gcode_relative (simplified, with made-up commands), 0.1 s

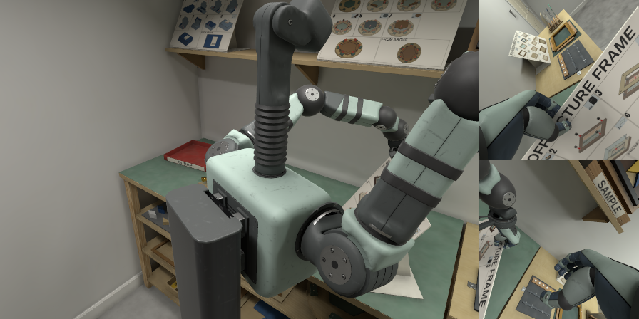R 536 -159 1324, 1 0 -100, 100 10 1, 42, tips 13 12 104, 18 66 105, 3 67 106, -10 67 102. L 599 2 1111, -15 15 -98, -69 70 21, 2, tips 13 -31 104, 19 -46 106, 4 -45 106, -11 -45 103. Base. Camera -279 -433 1617, 47 77 -43, 85 -52 -1

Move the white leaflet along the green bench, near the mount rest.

T1 G91 G1 X0.0 Y0.0 Z0.0 A0.0 B0.0 C0.0 S42.1
T2 G91 G1 X0.0 Y0.0 Z0.0 A0.0 B0.0 C0.0 S12.8
T2 M100 (thumb) 0.0 3.6 0.3
T2 M100 (index) -0.5 -5.2 -0.5
T2 M100 (middle) 0.0 -5.4 -0.4
T2 M100 (ring) 0.0 -4.4 -0.5
